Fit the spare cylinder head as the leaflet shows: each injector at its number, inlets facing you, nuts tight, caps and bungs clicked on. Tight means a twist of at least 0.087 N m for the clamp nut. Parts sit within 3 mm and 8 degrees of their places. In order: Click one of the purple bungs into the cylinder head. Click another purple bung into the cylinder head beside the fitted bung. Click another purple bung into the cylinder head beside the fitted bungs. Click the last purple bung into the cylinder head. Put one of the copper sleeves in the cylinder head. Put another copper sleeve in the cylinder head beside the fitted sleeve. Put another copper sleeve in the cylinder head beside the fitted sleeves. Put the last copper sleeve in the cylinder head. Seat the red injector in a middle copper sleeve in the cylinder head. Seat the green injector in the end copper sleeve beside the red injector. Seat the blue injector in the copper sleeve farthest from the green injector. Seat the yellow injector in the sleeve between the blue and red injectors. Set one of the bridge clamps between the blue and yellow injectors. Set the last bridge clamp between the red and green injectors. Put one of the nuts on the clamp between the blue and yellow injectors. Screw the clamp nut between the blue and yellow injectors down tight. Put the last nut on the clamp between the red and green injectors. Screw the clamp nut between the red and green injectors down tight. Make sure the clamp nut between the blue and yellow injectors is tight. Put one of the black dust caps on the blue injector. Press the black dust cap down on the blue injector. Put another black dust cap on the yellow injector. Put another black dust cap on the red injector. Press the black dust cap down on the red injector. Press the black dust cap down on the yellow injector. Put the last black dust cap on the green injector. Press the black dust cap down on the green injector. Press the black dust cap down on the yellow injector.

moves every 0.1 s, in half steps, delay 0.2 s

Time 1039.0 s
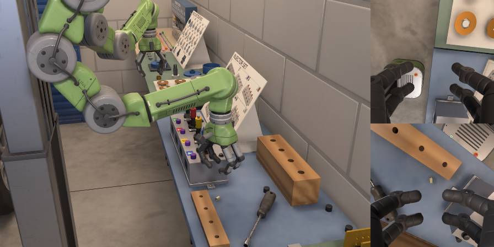C524 R523646497500600500429500571026t518479631i518521631m482521630r482479631e450588470 L463622660500600500596500527056t518536647i518464646m482464647r482537646e438577590

R506522501500514500500t500502499i500498499m500499499r500502499
R513546503500526500500t500505498i500494498m500494498r500506498
R513558505500528500500t500502499i500498499m500498499r500502499 L500498498
R511558504500522500500t500504499i500494498m500494498r500506498
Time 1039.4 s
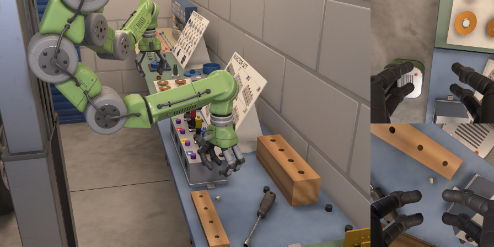C524 R524649497500600500434500575024t518480630i518520630m482521630r482480630e451589471 L463622660500600500596500527056t518536647i518464646m482464647r482537646e438577590

R506556501502514498500t500499501i500502501m500501501r500498501
R500554498502506498500
R497548497i500503502m500503502r500497502
R498540498
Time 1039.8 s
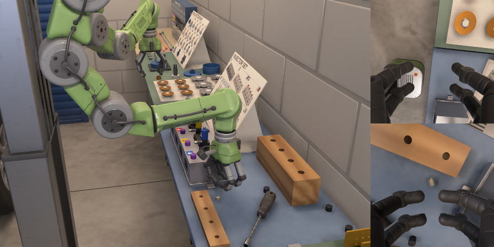C524 R526663498500600500445500584020t518482630i518518630m482517629r482482630e454593472 L463622660500600500596500527056t518536647i518464646m482464647r482537646e438577590

R498532498
R498524498
R500514498
R498510498
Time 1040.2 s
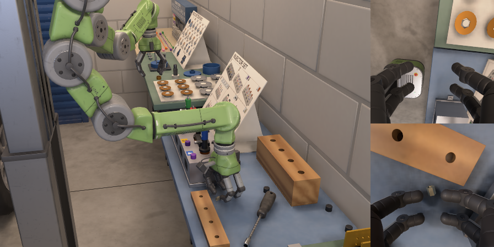C524 R526670498500600500445500584022t518481630i518519631m482519630r482481631e455594472 L463622660500600500596500527056t518536647i518464646m482464647r482537646e438577590

R498506498
hold
hold
R500502498t500506500i500495500m500495500r500505500
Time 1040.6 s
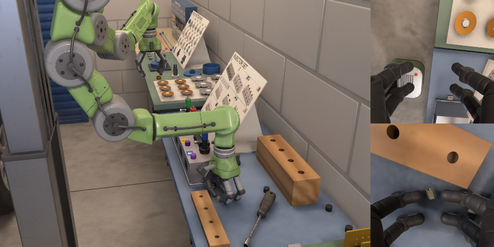C524 R526672498500600500445500584022t518481630i518519631m482519630r482481631e455594472 L463622660500600500596500527056t518536647i518464646m482464647r482537646e438577590

hold
Ri500495500m500495500r500505500
Rt500503500i500495500m500495500r500505500
Ri500495500m500495500r500505500
Rt500502500i500495500m500495500r500505500
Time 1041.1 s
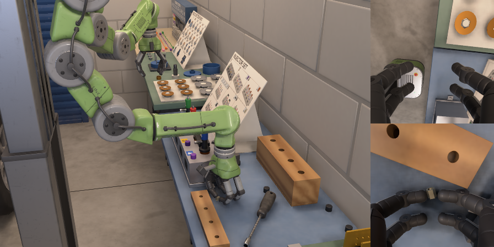C524 R526672498500600500445500584012t518487630i518515630m482515630r482485630e455594472 L463622660500600500596500527056t518536647i518464646m482464647r482537646e438577590

Rt500498500i500501500m500495500r500505500
Rm500495500r500505500
Rm500495500r500505500
Rt500501499i500498499m500499499r500501499
